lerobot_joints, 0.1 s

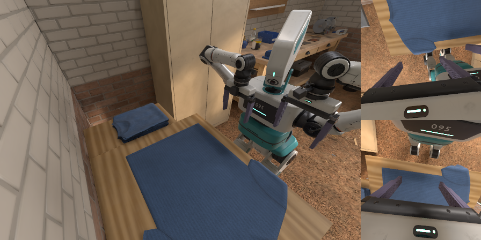R joints 139 18 -91 98 -42 97 -98, 304 -27 244, 0 0 -100, 0 100 0, 128. L joints -6 138 51 103 -32 106 -132, 288 237 304, 0 0 -100, 0 -100 0, 128. Torso joints 202. Base. Camera 863 396 743, -38 -68 -63, -85 53 -5
{"right_j1.pos": 138.6, "right_j2.pos": 18.1, "right_j3.pos": -91.3, "right_j4.pos": 97.5, "right_j5.pos": -42.1, "right_j6.pos": 97.0, "right_j7.pos": -98.0, "right_grip.pos": 100, "left_j1.pos": -6.3, "left_j2.pos": 137.6, "left_j3.pos": 51.0, "left_j4.pos": 102.7, "left_j5.pos": -31.8, "left_j6.pos": 106.3, "left_j7.pos": -132.5, "left_grip.pos": 100, "t1.pos": 201.7, "forward.pos": 0.0, "left.pos": 0.0, "turn_left.pos": 0.0}

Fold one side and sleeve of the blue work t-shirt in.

{"right_j1.pos": 138.5, "right_j2.pos": 18.1, "right_j3.pos": -91.4, "right_j4.pos": 97.5, "right_j5.pos": -42.2, "right_j6.pos": 97.0, "right_j7.pos": -98.0, "right_grip.pos": 100, "left_j1.pos": -6.4, "left_j2.pos": 137.6, "left_j3.pos": 51.0, "left_j4.pos": 102.6, "left_j5.pos": -31.9, "left_j6.pos": 106.2, "left_j7.pos": -132.5, "left_grip.pos": 100, "t1.pos": 201.7, "forward.pos": -49.4, "left.pos": 0.0, "turn_left.pos": 0.1}
